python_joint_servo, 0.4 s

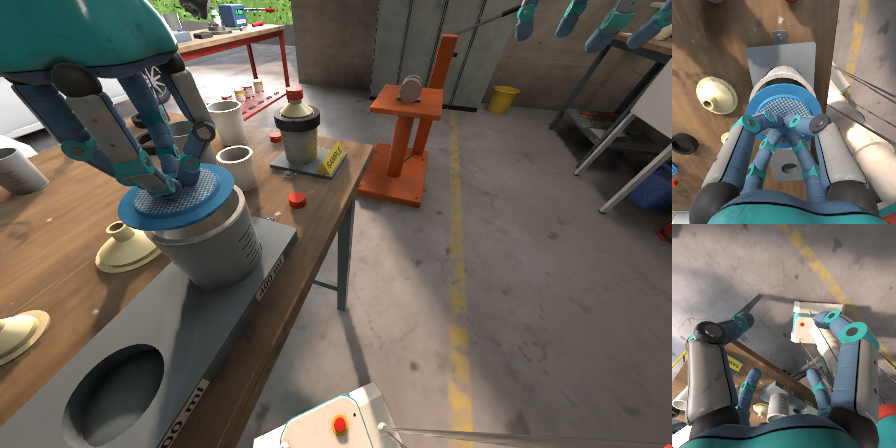R joints 79 97 -74 126 -77 81 88, 349 -383 223, 1 1 -100, -74 67 0, 86, tips 0 -50 123, 50 0 123, 0 50 123, -50 0 123. L joints 90 32 -82 112 -90 80 7, 346 42 146, 0 0 -100, 0 -100 0, 7, tips 0 10 123, 10 0 122, 0 -10 123, -10 0 122. Torso joints 506. Base. Head -21 46. Camera 151 -29 251, 65 -25 -72, -36 -93 0
right.servo_j([1.371, 1.693, -1.295, 2.194, -1.349, 1.422, 1.527])
right.gripper.move(0.086)
right.move_thumb(0.000, -0.050, 0.123)
right.move_index(0.050, 0.000, 0.123)
right.move_middle(0.000, 0.050, 0.123)
right.move_ring(-0.050, 0.000, 0.123)
left.servo_j([1.570, 0.566, -1.440, 1.958, -1.572, 1.397, 0.129])
left.gripper.move(0.007)
left.move_thumb(0.000, 0.010, 0.123)
left.move_index(0.010, 0.000, 0.122)
left.move_middle(0.000, -0.010, 0.123)
left.move_ring(-0.010, 0.000, 0.122)
torso.move(0.506)
base.move(0.000, 0.000, 0.000)
head.move(-0.367, 0.804)

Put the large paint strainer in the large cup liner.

right.gripper.move(0.087)
right.move_index(0.051, 0.000, 0.123)
right.move_middle(0.000, 0.051, 0.123)
right.move_ring(-0.051, 0.000, 0.123)
left.servo_j([1.560, 0.561, -1.448, 1.953, -1.585, 1.387, 0.127])
left.gripper.move(0.000)
left.move_thumb(0.000, 0.002, 0.119)
left.move_index(-0.002, 0.000, 0.116)
left.move_middle(0.000, 0.003, 0.116)
left.move_ring(0.001, 0.000, 0.116)
